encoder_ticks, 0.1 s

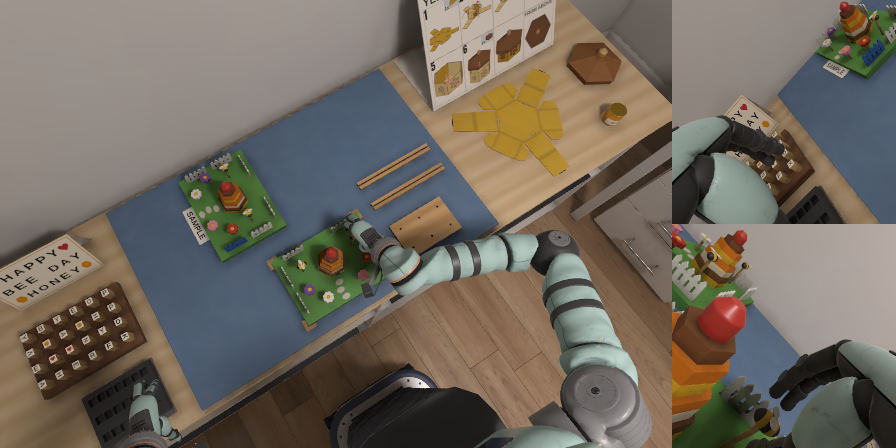R joints 55 46 -59 111 36 -88 102, 552 -120 88, 31 1 -95, 95 3 31, 34, tips 13 16 105, 20 63 106, 6 62 106. L joints 11 132 -11 129 98 -37 63, 418 353 252, 0 0 -100, -100 0 0, 81, tips 13 10 103, 18 -89 104, 3 -89 105. Torso joints 243. Base. Camera 304 82 1098, 28 -17 -95, -52 -85 0
2670,2571,1372,3315,2460,1051,3204,34,13,16,105,20,63,106,6,62,106,2169,3550,1927,3519,3161,1629,2762,81,13,10,103,18,-89,104,3,-89,105,243,0,0,2048

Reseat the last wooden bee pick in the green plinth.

2670,2571,1372,3315,2461,1050,3204,27,13,21,105,20,57,106,6,56,105,2168,3550,1927,3519,3161,1629,2762,81,13,10,103,18,-89,104,3,-89,105,243,0,0,2048
